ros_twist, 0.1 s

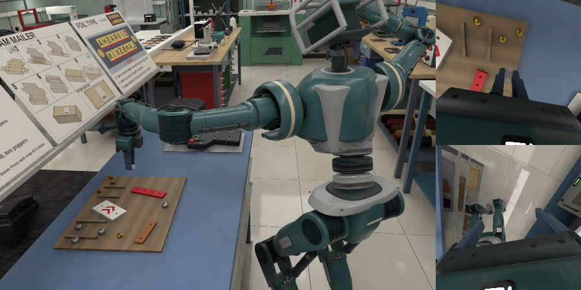R 312 -310 321, 0 0 -100, 0 -100 0, 110. L 335 619 71, 5 10 -99, 82 -58 -1, 16. Base. Camera -787 800 646, 82 -38 -43, -44 -90 -5

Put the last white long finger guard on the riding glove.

right_twist: {linear: {x: 0.000, y: 0.000, z: 0.000}, angular: {x: 0.00, y: 0.00, z: 0.00}}
right_gripper: {position: 0.110}
left_twist: {linear: {x: 0.073, y: -0.224, z: 0.014}, angular: {x: 0.00, y: 0.00, z: 0.00}}
left_gripper: {position: 0.008}
cmd_vel: {linear: {x: 0.000, y: 0.000}, angular: {z: 0.00}}
